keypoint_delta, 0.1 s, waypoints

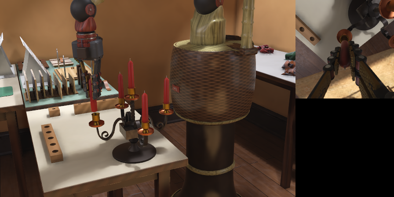R -201 351 1122, 2 100 1, 96 -2 -28, 18. Base. Camera 1378, -1 32 95, 100 3 0

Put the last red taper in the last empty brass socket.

R503516507518499494484500505 B501500500
